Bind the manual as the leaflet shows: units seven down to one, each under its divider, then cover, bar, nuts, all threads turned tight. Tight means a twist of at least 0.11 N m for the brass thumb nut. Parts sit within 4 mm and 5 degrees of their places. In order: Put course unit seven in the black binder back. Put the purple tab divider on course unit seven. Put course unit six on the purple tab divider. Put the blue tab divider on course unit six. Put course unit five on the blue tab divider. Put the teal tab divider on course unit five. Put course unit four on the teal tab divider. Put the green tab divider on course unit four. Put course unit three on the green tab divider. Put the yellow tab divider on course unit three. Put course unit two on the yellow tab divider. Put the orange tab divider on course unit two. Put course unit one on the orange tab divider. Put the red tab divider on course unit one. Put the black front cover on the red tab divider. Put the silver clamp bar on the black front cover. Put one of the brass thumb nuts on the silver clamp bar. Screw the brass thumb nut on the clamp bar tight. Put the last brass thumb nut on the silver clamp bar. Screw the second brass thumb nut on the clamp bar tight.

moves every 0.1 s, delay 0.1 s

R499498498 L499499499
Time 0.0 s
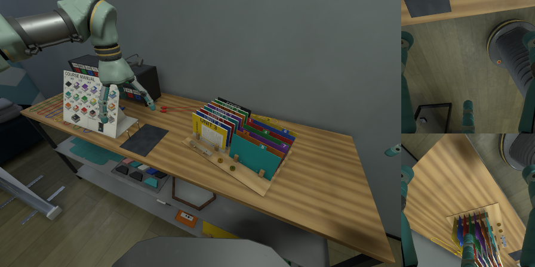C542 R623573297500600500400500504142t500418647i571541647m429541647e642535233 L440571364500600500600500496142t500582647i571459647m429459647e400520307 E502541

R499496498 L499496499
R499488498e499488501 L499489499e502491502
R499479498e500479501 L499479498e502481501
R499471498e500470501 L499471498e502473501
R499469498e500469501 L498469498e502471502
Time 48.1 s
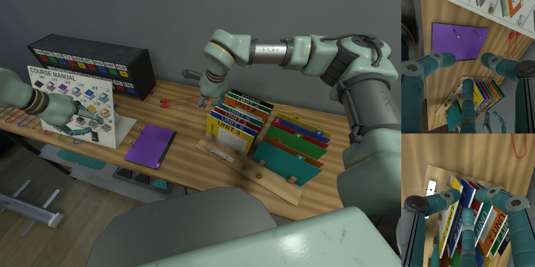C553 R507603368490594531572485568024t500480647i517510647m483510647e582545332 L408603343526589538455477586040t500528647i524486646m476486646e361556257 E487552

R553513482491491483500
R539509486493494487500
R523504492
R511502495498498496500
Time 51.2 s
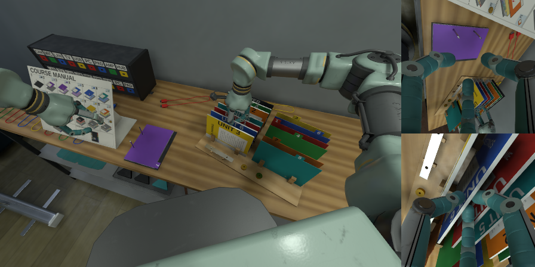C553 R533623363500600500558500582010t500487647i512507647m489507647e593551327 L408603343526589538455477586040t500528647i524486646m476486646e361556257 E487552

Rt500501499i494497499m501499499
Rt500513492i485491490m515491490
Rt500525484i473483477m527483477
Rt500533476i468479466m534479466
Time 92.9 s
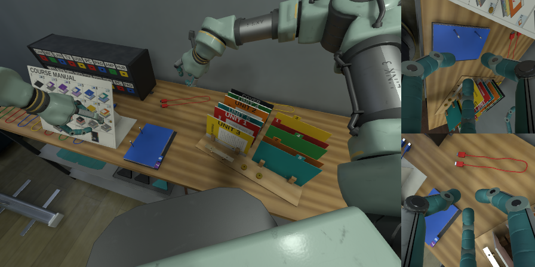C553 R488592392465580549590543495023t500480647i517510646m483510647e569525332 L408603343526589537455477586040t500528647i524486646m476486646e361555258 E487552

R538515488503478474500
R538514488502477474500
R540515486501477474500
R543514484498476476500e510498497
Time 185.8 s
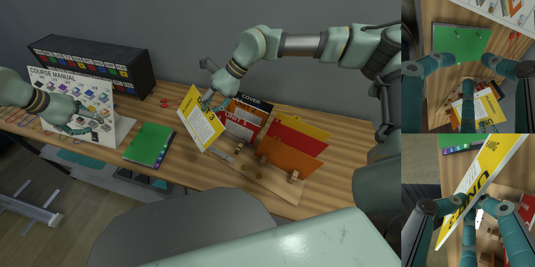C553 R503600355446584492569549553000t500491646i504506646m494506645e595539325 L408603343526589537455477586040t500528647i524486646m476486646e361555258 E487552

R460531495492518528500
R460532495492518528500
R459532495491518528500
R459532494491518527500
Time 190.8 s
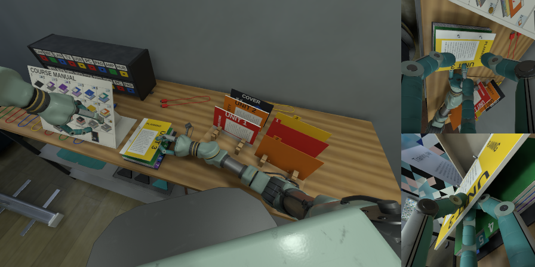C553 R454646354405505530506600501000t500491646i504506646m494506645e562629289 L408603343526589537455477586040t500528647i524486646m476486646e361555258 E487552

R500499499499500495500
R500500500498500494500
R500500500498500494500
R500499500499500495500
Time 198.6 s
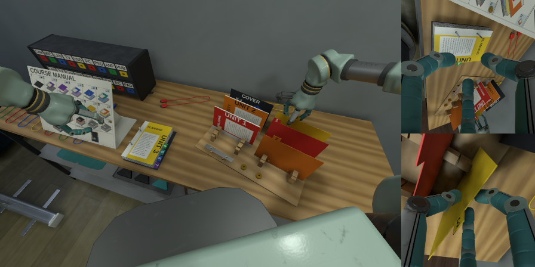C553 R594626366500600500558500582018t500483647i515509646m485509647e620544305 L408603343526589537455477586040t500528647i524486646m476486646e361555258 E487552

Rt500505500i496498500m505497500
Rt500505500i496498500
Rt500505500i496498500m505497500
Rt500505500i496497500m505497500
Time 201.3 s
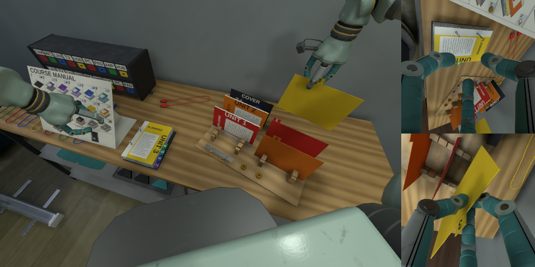C553 R591581366496600499560503580000t500493645i505504645m495504645e620527301 L408603343526589537455477586040t500528647i524486646m476486646e361555258 E487552

R440465498493514519500
R432477497492516522500
R426490496491517524500
R424499496491517526500
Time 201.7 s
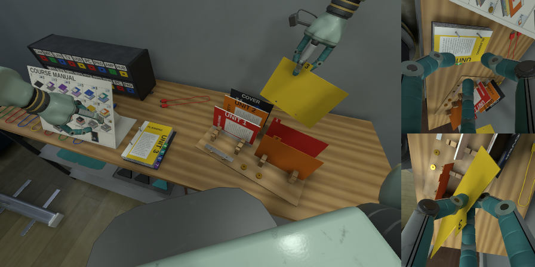C553 R572570366475597494568522570000t500493645i505504645m495504645e615523305 L408603343526589537455477586040t500528647i524486646m476486646e361555258 E487552

R424507496491517526500
R424513496491518527500e496528513
R425519496491518526500
R425523496491518526500
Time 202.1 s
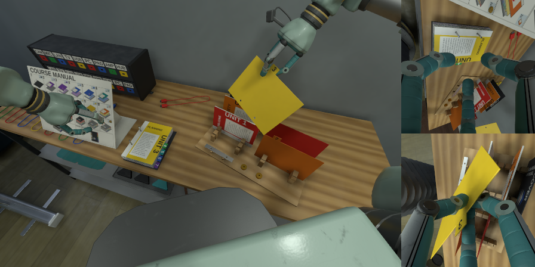C553 R547572365449585492570547554000t500493645i505504645m495504645e613530309 L408603343526589537455477586040t500528647i524486646m476486646e361555258 E487552

R426527495492518526500
R427530495492517525500
R429534495492517525500
R430538496492517524500
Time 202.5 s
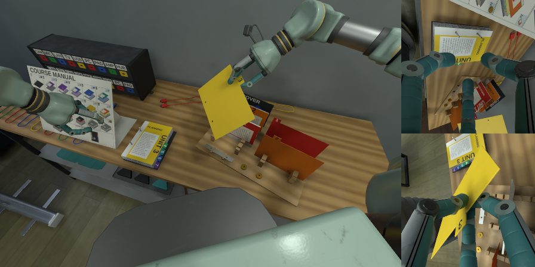C553 R523580365427568496563569535000t500493645i505504645m495504645e613540313 L408603343526589537455477586040t500528647i524486646m476486646e361555258 E487552

R431542496492517524500e482546515
R433544495493516523500e478550515
R435546495493516523500e474554514
R436549495493515522500
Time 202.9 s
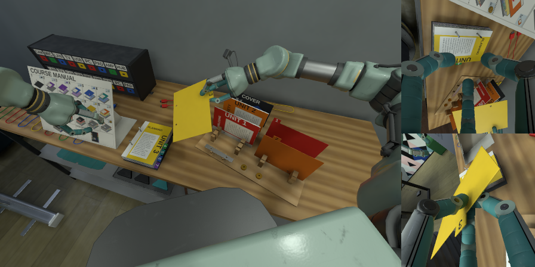C553 R500593364412547505548586519000t500493645i505504645m495504645e608554317 L408603343526589537455477586040t500528647i524486646m476486646e361555258 E487552

R438552495493515521500
R441555495494514520500
R444559495494514519500
R448562495495513518500
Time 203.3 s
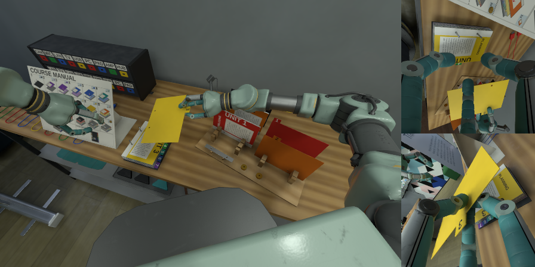C553 R480609364405527516529596506000t500493645i505504645m495504645e598574320 L408603343526589537455477586040t500528647i524486646m476486646e361555258 E487552

R453562496495512516500
R459561497496511514500
R469554497497509510500
R479546497498507507500
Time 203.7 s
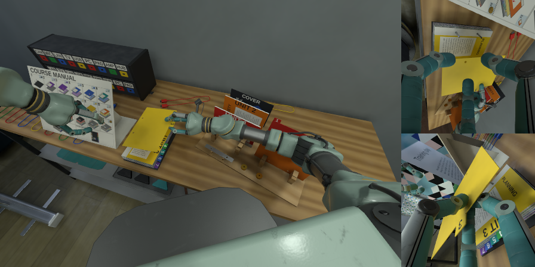C553 R465627363404512526512599498000t500493645i505504645m495504645e582605312 L408603343526589537455477586040t500528647i524486646m476486646e361555258 E487552

R489532498499504504500
R496521498
hold
R501504498
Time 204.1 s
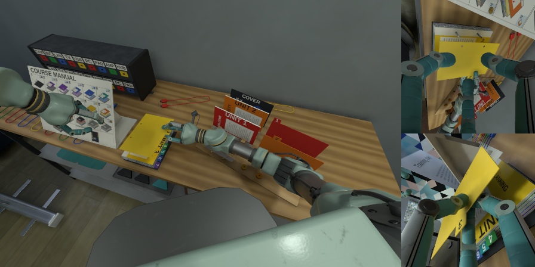C553 R461638363405508530507600496000t500493645i505504645m495504645e571619302 L408603343526589537455477586040t500528647i524486646m476486646e361555258 E487552

R501500499
hold
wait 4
R502497500
hold
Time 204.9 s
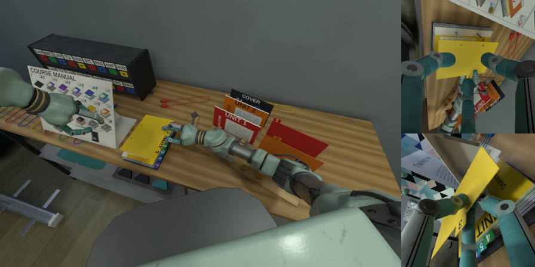C553 R461639363405508531507600496000t500493645i505504645m495504645e570620301 L408603343526589537455477586040t500528647i524486646m476486646e361555258 E487552

hold
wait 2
R497501500500499500500
R493504502500498500500
R489506503500497499500
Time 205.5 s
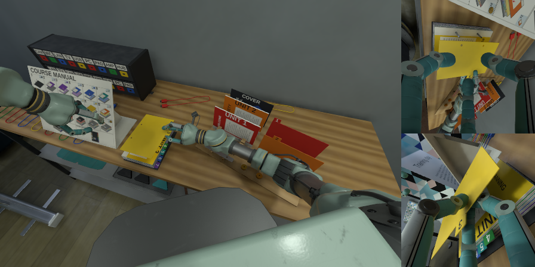C553 R461639363405508530507600496000t500493645i505504645m495504645e570620301 L408603343526589537455477586040t500528647i524486646m476486646e361555258 E487552

R489507503
R493507502
R497506500
R500504501
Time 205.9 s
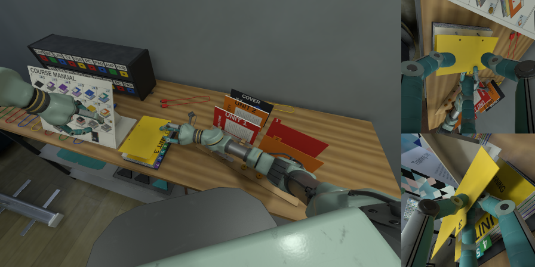C553 R457641364404509528508600496000t500493645i505504645m495504645e566620302 L408603343526589537455477586040t500528647i524486646m476486646e361555258 E487552

hold
R500501501
R499500500
R499500499
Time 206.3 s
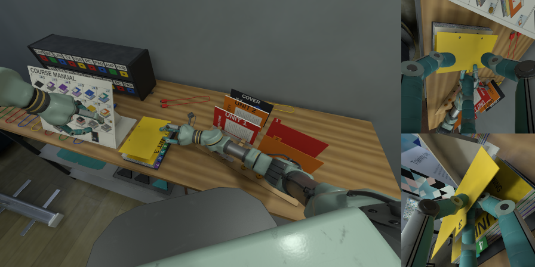C553 R457643365404509528508600496000t500493645i505504645m495504645e564621302 L408603343526589537455477586040t500528647i524486646m476486646e361555258 E487552

R499500498
R500500497
R501500497
R502500498
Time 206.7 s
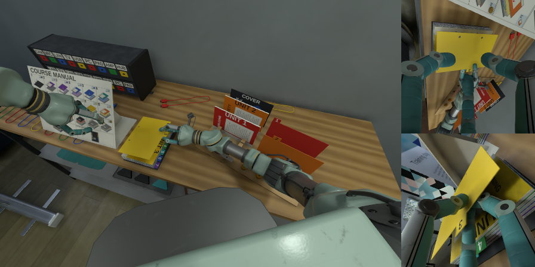C553 R457643365404509528508600496000t500493645i505504645m495504645e563621302 L408603343526589537455477586040t500528647i524486646m476486646e361555258 E487552

R502500499
R502502500
R501504500
R501504499
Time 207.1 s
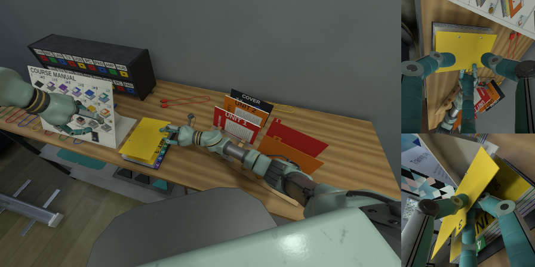C553 R457644365404509528508600496000t500493645i505504645m495504645e564621301 L408603343526589537455477586040t500528647i524486646m476486646e361555258 E487552

R501502499
hold
hold
R501499499499499499500
R501499500499499498500
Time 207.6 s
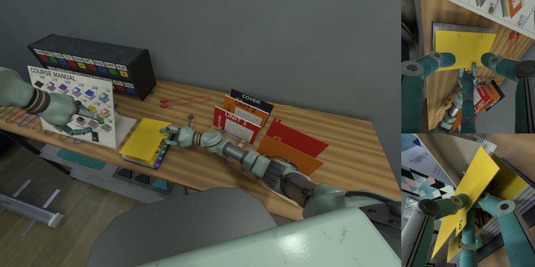C553 R457645365404509528508600496000t500493645i505504645m495504645e563622301 L408603343526589537455477586040t500528647i524486646m476486646e361555258 E487552

R500498500498500496500
R500498500498500494500
R499498499498500493500
R499498500498500493500
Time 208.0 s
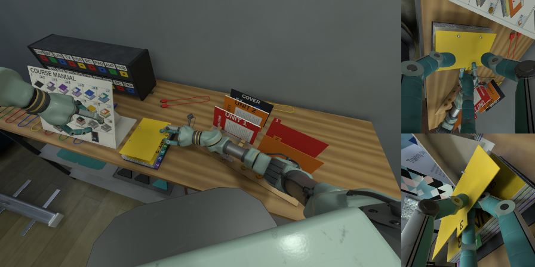C553 R457646365405513527512599494000t500493645i505504645m495504645e564620303 L408603343526589537455477586040t500528647i524486646m476486646e361555258 E487552

R499499499498500494500
R500499500498500495500
hold
hold
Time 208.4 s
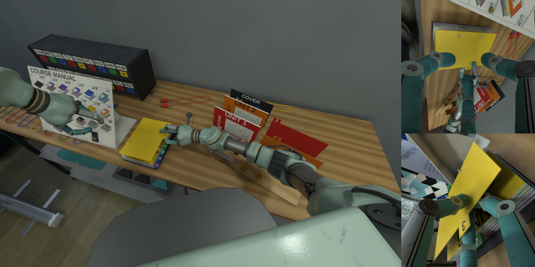C553 R457646365406520527518598492000t500493645i505504645m496504645e566615308 L408603343526589537455477586040t500528647i524486646m476486646e361555258 E487552

hold
hold
R500498498t500522485i474484477m527483476
Rt500508496i490494494m510493494
R501498498t500499500i501500500m499500500
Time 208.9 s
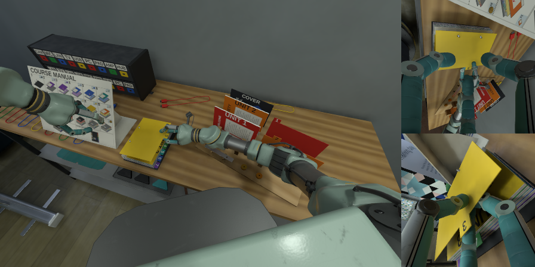C553 R457646365406521527520598492000t500493645i505504645m496505646e567614309 L408603343526589537455477586040t500528647i524486646m476486646e361555258 E487552

Rt500498500i501501500m498501500
R502498499t500497499i502501499m498501499
R503497498t500497499i503501499m497501499
R508497497t500490500i508504500m489504500
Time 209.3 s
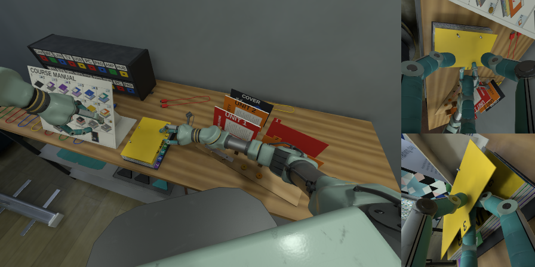C553 R457646365406521527520598492003t500490646i508506646m493507646e567614309 L408603343526589537455477586040t500528647i524486646m476486646e361555258 E487552

R513496495t500490501i508504501m488504500
R518495494t500493501i507503501m492503501
R520494493t500498501
R521494493
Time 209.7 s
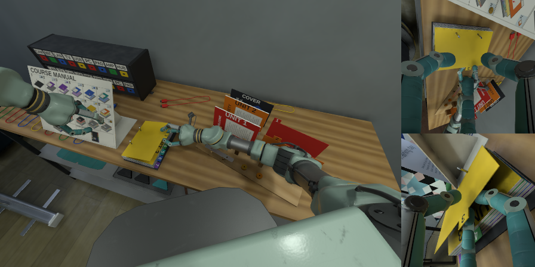C553 R460645364406521527520598492022t500480646i515510646m483510646e571613308 L408603343526589537455477586040t500528647i524486646m476486646e361555258 E487552

R522494493
R523491492m500499500
R524487492
R523480493
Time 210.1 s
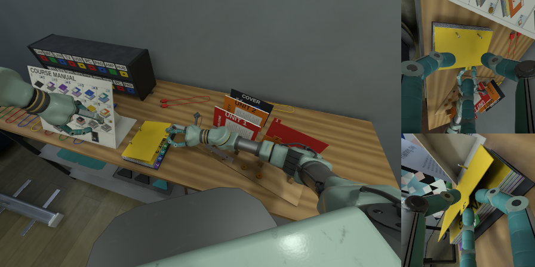C553 R466644362406521527520598492024t500480646i517510646m483511647e578612307 L408603343526589537455477586040t500528647i524486646m476486646e361555258 E487552

R521471494501499499500
R520459498502497495500
R522448502504494492500
R527440506505491486500
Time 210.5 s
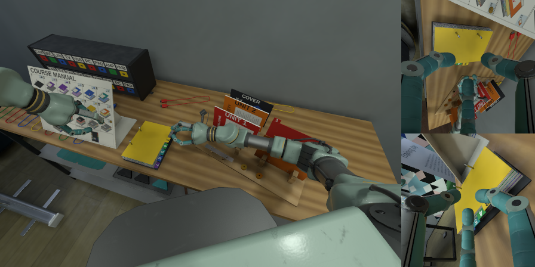C553 R472638360406522527520598492024t500480646i517510646m482510646e587605309 L408603343526589537455477586040t500528647i524486646m476486646e361555258 E487552

R532437509506488482500
R538438512508487478500
R542442514509485476500
R544447515510484474500
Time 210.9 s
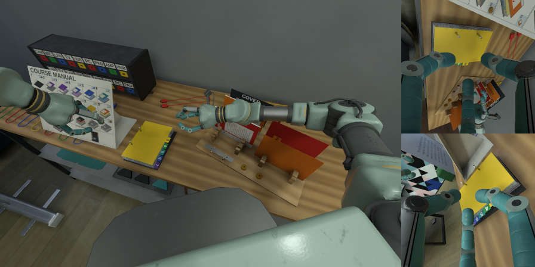C553 R482618362409537518538593502023t500480646i517510646m482510646e596574321 L408603343526589537455477586040t500528647i524486646m476486646e361555258 E487552

R544452515510484473500
R543459515510483472500
R543464515510483472500
R543470514510483472500
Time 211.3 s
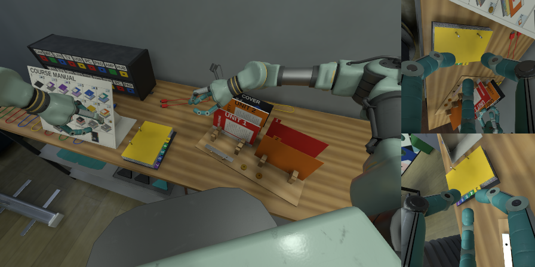C553 R496604367420560508560577520023t500480646i517510646m482510646e599550323 L408603343526589537455477586040t500528647i524486646m476486646e361555258 E487552

R543475514510483472500
R544480514509484472500
R543484514509484472500
R544490514509484472500
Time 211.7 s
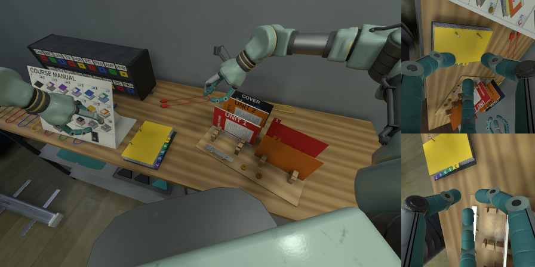C553 R510596372441581503575553540023t500480646i517510646m482510646e597536323 L408603343526589537455477586040t500528647i524486646m476486646e361555258 E487552

R543495513510483472500
R543501513510483473500
R542506513510483473500
R543514513510483473500
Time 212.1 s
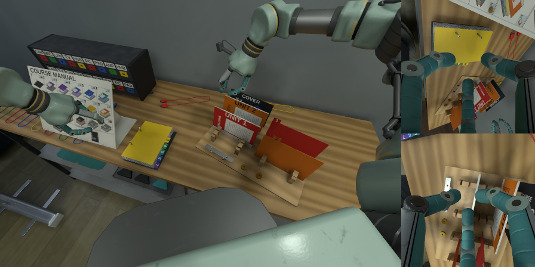C553 R525595376467594504577525558023t500480646i517510646m482510646e593526324 L408603343526589537455477586040t500528647i524486646m476486646e361555258 E487552

R542522513510483472500
R541531512510484473500e487505508
R537535511509485475500e491516509
R531534509507488480500e495520508
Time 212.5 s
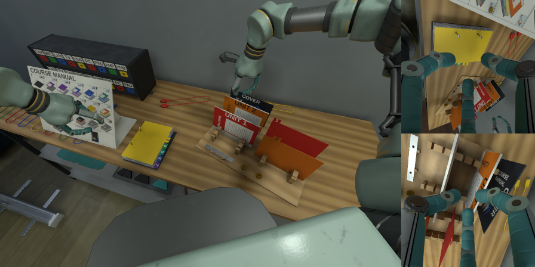C553 R539601381495599511568495573023t500480646i517510646m482510646e589523325 L408603343526589537455477586040t500528647i524486646m476486646e361555258 E487552

R523527506505491486500
R514516503503495492500
hold
hold
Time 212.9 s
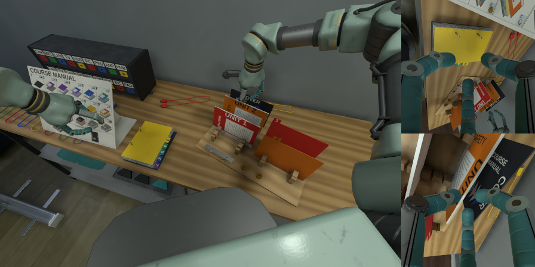C553 R548611384512598517557479579023t500480646i517510646m482510646e588528326 L408603343526589537455477586040t500528647i524486646m476486646e361555258 E487552

hold
hold
hold
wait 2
R500500499
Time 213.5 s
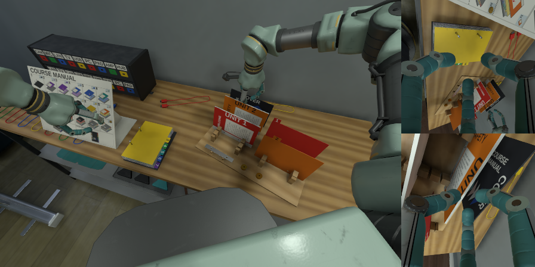C553 R548611384513598518556478580023t500480646i517510646m482510646e588528327 L408603343526589537455477586040t500528647i524486646m476486646e361555258 E487552

hold
hold
hold
R502502501498500502500
R504506503494500504500
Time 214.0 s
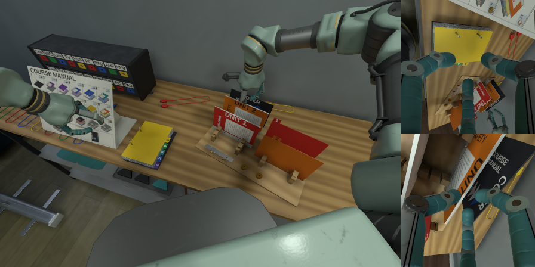C553 R548612384513598518556478580023t500480646i517510646m482510646e588528327 L408603343526589537455477586040t500528647i524486646m476486646e361555258 E487552

R507513506490500507500
R508518508487500510500
R507521508488500510500
R505522506490500508500
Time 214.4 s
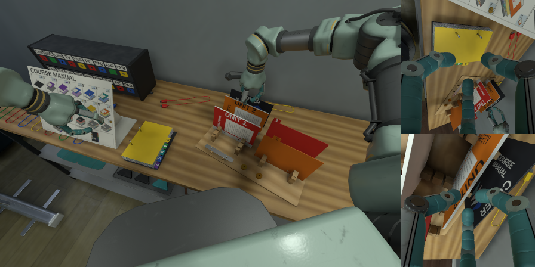C553 R550616386505600507558491581023t500480646i517510646m482510646e587532328 L408603343526589537455477586040t500528647i524486646m476486646e361555258 E487552

R503521503
R501519500
R500514499
R500510498
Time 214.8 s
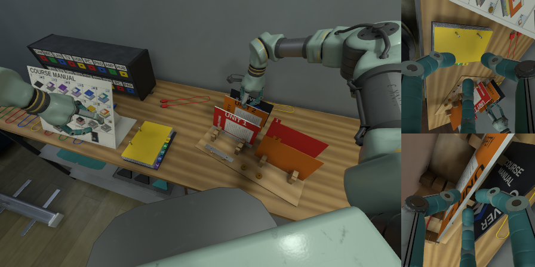C553 R550623387500600500558500582023t500480646i517510646m482510646e586539330 L408603343526589537455477586040t500528647i524486646m476486646e361555258 E487552

hold
hold
hold
hold
Rt500504500i497498500m503498500
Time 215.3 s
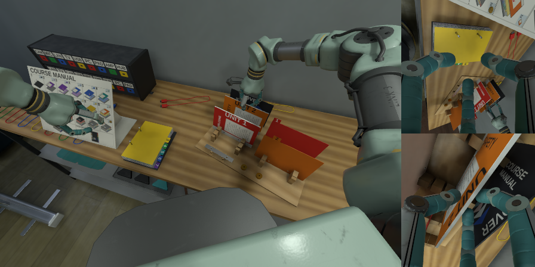C553 R550625387500600500558500582023t500480646i517510646m482510646e585541330 L408603343526589537455477586040t500528647i524486646m476486646e361555258 E487552

Rt500505500i496498500m504498500
Rt500505500m504498500
Rt500505500i496498500m504498500
Rt500505500i496498500m504498500
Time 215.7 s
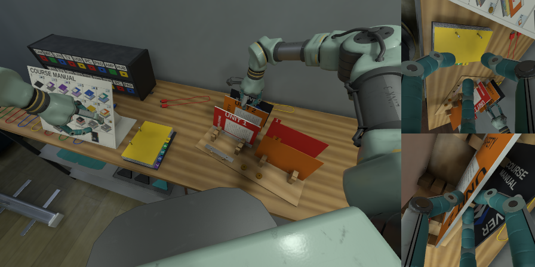C553 R550625387500600500558500582015t500485647i514508646m486508647e585541330 L408603343526589537455477586040t500528647i524486646m476486646e361555258 E487552

Rt500505500i496498500m504498500
Rt500501500i496497500m505497500
Rt500499500i500499500m505497500
Rm505496500
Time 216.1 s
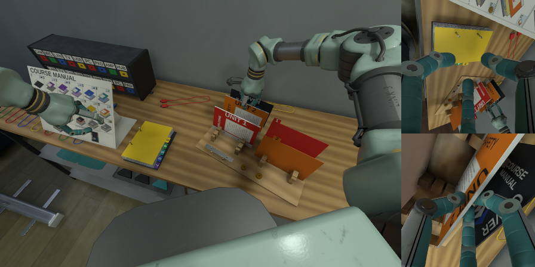C553 R550625387500600500558500582008t500488647i510507647m490507647e585541330 L408603343526589537455477586040t500528647i524486646m476486646e361555258 E487552

Rm506496499
Rt500508497i491495496m508495495
Rt500521488i477487484m521487483
Rt500530479i467481470m530481469
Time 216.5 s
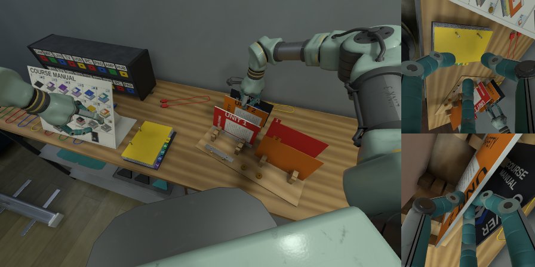C553 R550625387500600500558500582003t500488647i508505646m495505647e585541330 L408603343526589537455477586040t500528647i524486646m476486646e361555258 E487552

Rt500532477i467480467m532479466
Rt500530478
Rm532480466
hold
Rt500529479
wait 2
R501494499
R501489499
R501480499
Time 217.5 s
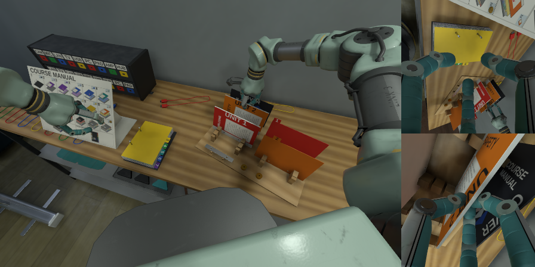C553 R550625387500600500558500582000t500490646i506504644m496504645e585541330 L408603343526589537455477586040t500528647i524486646m476486646e361555258 E487552

R500472499
R500460499
R500451498
R500440498
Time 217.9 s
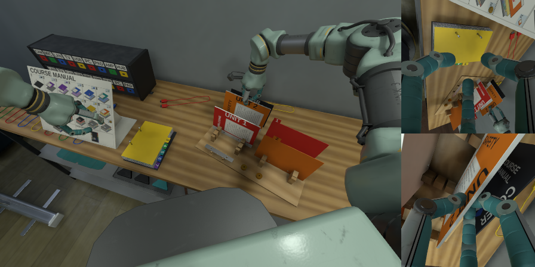C553 R551618387500600500558500582000t500490646i506504644m496504645e586537329 L408603343526589537455477586040t500528647i524486646m476486646e361555258 E487552

R500434498
R499429498499501501500
R496428497499502502500
R487431494497504506500
